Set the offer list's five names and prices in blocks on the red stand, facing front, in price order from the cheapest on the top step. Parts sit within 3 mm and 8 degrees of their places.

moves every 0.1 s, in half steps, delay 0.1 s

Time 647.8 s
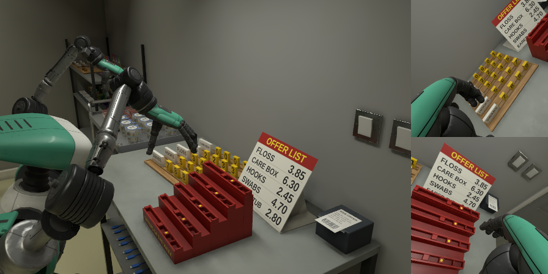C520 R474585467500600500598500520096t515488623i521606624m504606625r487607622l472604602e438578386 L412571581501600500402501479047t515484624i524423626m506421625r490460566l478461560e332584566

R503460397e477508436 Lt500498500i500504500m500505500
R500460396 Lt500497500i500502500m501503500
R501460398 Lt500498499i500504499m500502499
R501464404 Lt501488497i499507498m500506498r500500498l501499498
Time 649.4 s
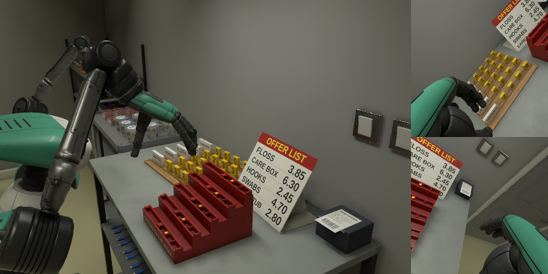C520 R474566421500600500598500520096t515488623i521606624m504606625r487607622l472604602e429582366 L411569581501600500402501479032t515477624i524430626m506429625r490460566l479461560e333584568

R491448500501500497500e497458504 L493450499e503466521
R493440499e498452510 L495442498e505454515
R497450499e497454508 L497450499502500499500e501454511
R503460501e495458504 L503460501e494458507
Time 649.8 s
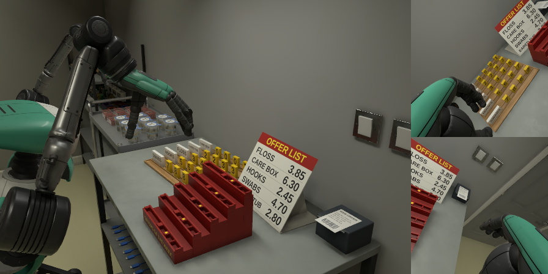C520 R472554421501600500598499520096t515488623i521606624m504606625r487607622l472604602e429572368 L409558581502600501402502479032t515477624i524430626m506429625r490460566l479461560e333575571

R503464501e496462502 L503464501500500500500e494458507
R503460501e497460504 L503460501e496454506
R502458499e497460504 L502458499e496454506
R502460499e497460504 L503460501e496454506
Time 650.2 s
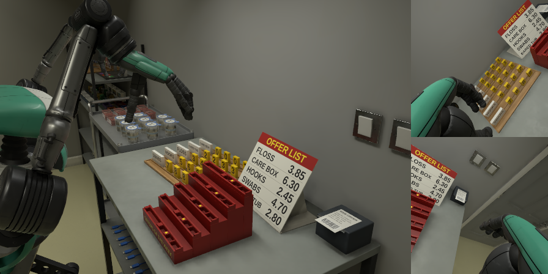C520 R473545421501600500598499520096t515488623i521606624m504606625r487607622l472604602e428564368 L410549581502600501402502479032t515477624i524430626m506429625r490460566l479461560e333566572

R504464500e497460504 L505462502e498456505
R507470501e496464502 L505468502498500501500e499460507
R507484501499500503500e496474497 L507482501499500503500e499474512
R505496502 Le502490508
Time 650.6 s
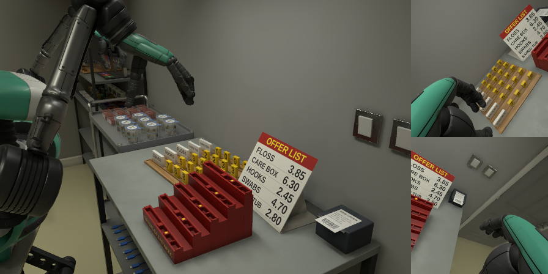C520 R474539421500600500598500520096t515488623i521606624m504606625r487607622l472604602e427557369 L411543581501600500402501479032t515477624i524430626m506429625r490460566l479461560e332558573

hold
hold
L500496500
hold
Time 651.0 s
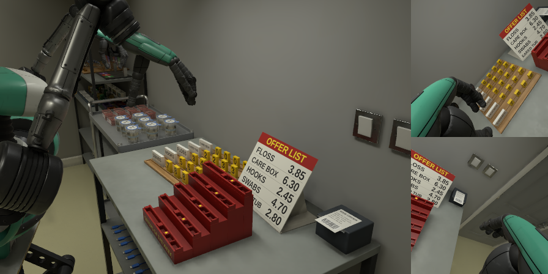C520 R475540421499600500598501520096t515488623i521606624m504606625r487607622l472604602e428557369 L412543581501600500402501480032t515477624i524430626m506429625r490460566l479461560e332558574

B500501497
B499507486
B499516469
B500525452
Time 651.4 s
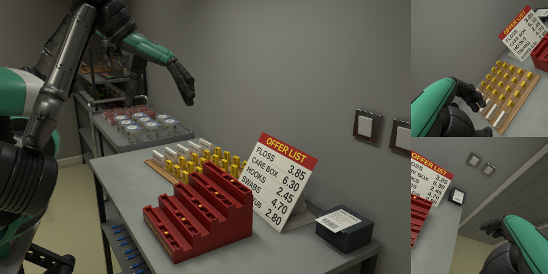C520 R472540418499600500599501516096t515488623i521606624m504606625r487607622l472604602e423556368 L416543580501600501401501484032t515477624i524430626m506429625r490460566l479461560e337558577

B500530440
B500533434
L501500502 B500533434
B500530440
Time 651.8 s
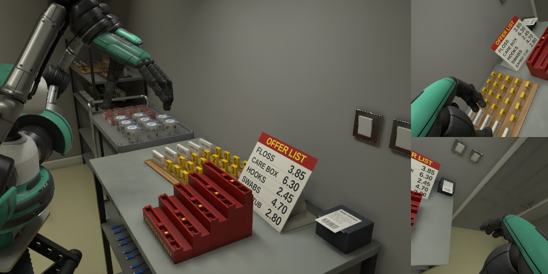C520 R461539411500600500600500498096t515488623i521606624m504606625r487607622l472604602e403556370 L435543581501600500400501502032t515477624i524430626m506429625r490460566l479461560e357558591

B499524452
B499516468
B500507485
hold
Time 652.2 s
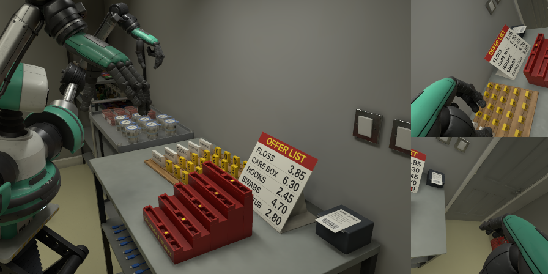C520 R454539408500600500599500487096t515488623i521606624m504606625r487607622l472604602e392556372 L446543579501600500401501512032t515477624i524430626m506429625r490460566l479461560e369558597

hold
hold
hold
hold
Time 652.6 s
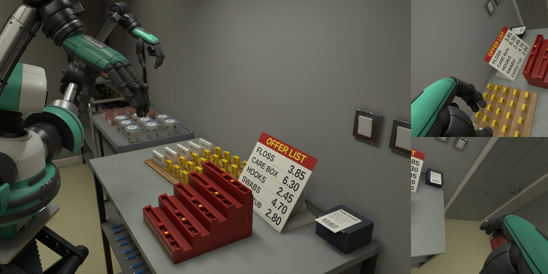C520 R454540406499600500599501487096t515488623i521606624m504606625r487607622l472604602e393556372 L446543578501600500401501512032t515477624i524430626m506429625r490460566l479461560e369558597

hold
hold
hold
hold
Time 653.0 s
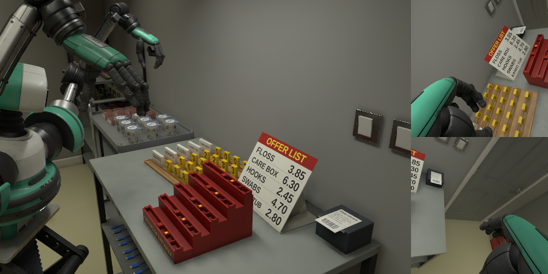C520 R454540407499600500599501487096t515488623i521606624m504606625r487607622l472604602e393556372 L446543578501600500401501512032t515477624i524430626m506429625r490460566l479461560e369558597

hold
L501500502
L503502507499496498500
L508508518497492499500
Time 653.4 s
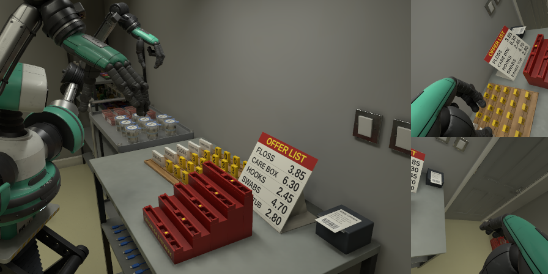C520 R454539407499600500599500487096t515488623i521606624m504606625r487607622l472604602e393556372 L446543579501600500401501511032t515477624i524430626m506429625r490460566l479461560e369558597

L514514531495488498500e498510505
L523520544492482497500e494514507
L529528557491476495500e496520511
L534538568490472493500e498526514
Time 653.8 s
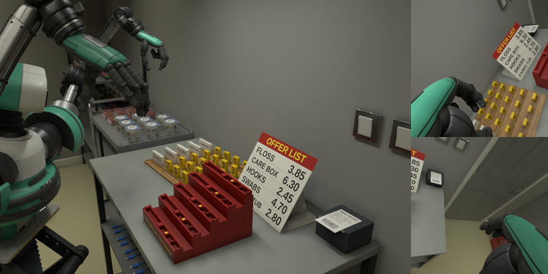C520 R454539407500600500599500487096t515488623i521606624m504606625r487607622l472604602e393556372 L451548588504600495400504499032t515477624i524430626m506429625r490460566l479461560e368561599

L538548577489468494500e498532514
L542558584489466494500e501534515
L547570591489464494500e505540515
L550580593491462495500e507542514
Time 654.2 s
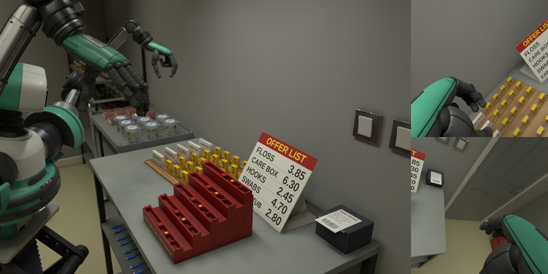C520 R454539407500600500599500487096t515488623i521606624m504606625r487607622l472604602e393556372 L460559605510599487404506474032t515477624i524430626m506429625r490460566l479461560e369568602

L550592593494462496500e509544514
L552600588496462495500e510546513
L554608583498464496500e517546512
L555612574501468497500e522544509
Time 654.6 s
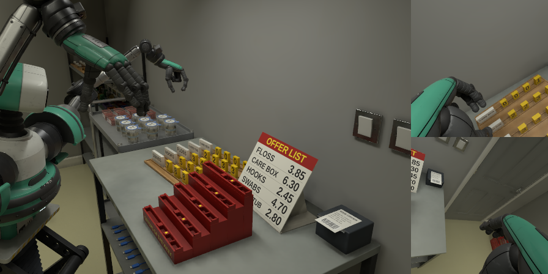C520 R454540407499600500599501487096t515488623i521606624m504606625r487607622l472604602e393557372 L472580624516598486414507449032t515477624i524430626m506429625r490460566l479461560e372578604

L557614564503472496500e523544507
L560616552507476497500e524544504
L560610538512480497500e530540503
L560604525514486496500e531534501
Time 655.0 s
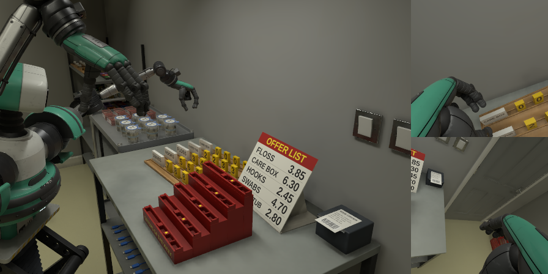C520 R454539407500600500599500487096t515488623i521606624m504606625r487607622l472604602e393556372 L484604635520598492424510435032t515477624i524430626m506429625r490460566l479461560e377587605

L560596514515490495500e535528499
L557586504516494497500
L557576495518498496500
L554566488517502494500
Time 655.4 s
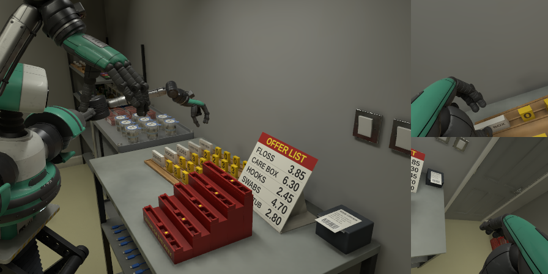C520 R454539407499600500599501487096t515488623i521606624m504606625r487607622l472604602e393557372 L497622637523597503428519434032t515477624i524430626m506429625r490460566l479461560e385593605

L550556483517506494500e531516494
L546546481518508496500e528512494
L543536478517508494500e526506494
L536530479515508495500e522502494
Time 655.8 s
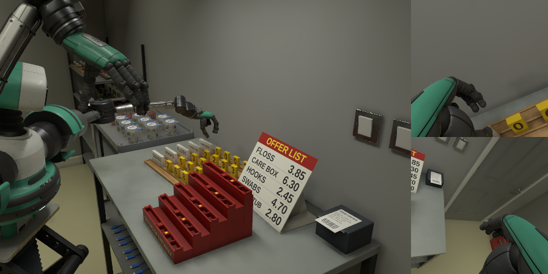C520 R454539407500600500599500487096t515488623i521606624m504606625r487607622l472604602e392556372 L507633634527595514425529440032t515477624i524430626m506429625r490460566l479461560e391596603

L531522481514508496500e518496496
L525518484510508498500e515496495
L518514487508506498500
L511510490506504499500
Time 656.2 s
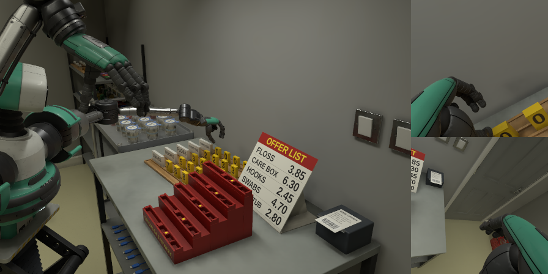C520 R454540407499600500599501487096t515488623i521606624m504606625r487607622l472604602e393556372 L513637630530593519423536447032t515477624i524430626m506429625r490460566l479461560e395595602

L505504496
L502500499500502500500
hold
hold
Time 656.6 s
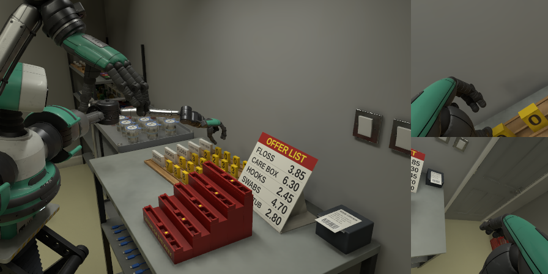C520 R454539407500600500599500487096t515488623i521606624m504606625r487607622l472604602e393556372 L514637630530593520422536448032t515477624i524430626m506429625r490460566l479461560e395596601

L497504499499500498500
L496510497
L495516498497500499500
L497522499
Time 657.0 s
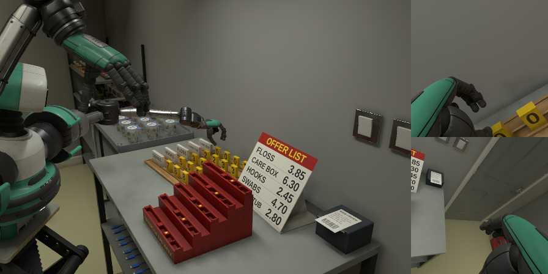C520 R454539407499600500599501487096t515488623i521606624m504606625r487607622l472604602e393556372 L513639629531593519423536448032t515477624i524430626m506429625r490460566l479461560e395596602

L498530501
L500536500
L500536500
L499532498
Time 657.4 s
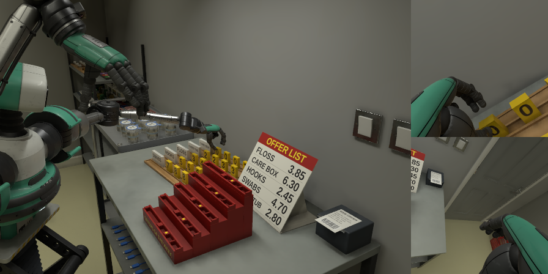C520 R454539407499600500599501487096t515488623i521606624m504606625r487607622l472604602e393556372 L513646629531593519423536448032t515477624i524430626m506429625r490460566l479461560e395597601

L499520498
L498512501
hold
L500502500
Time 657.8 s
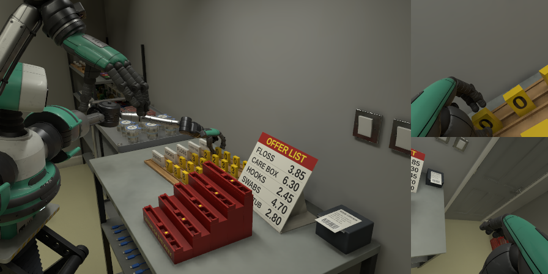C520 R454539407499600500599500487096t515488623i521606624m504606625r487607622l472604602e393556372 L513650629531593519423536448032t515477624i524430626m506429625r490460566l479461560e396598601

hold
hold
Lt500496500i500503500m500503500
Lt500494500i500506500m500505500
Lm500505500
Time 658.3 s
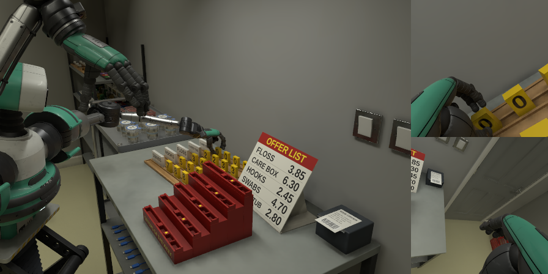C520 R454539407499600500599501487096t515488623i521606624m504606625r487607622l472604602e393556372 L513650629531593519423536448029t515475624i524431626m506431625r490460566l479461560e396598601

Lt500495500i500506500m500505500
Lt500496500i500506500m500505500
Lt500496500i500506500m500505500
Lt500496500i500506500m500505500
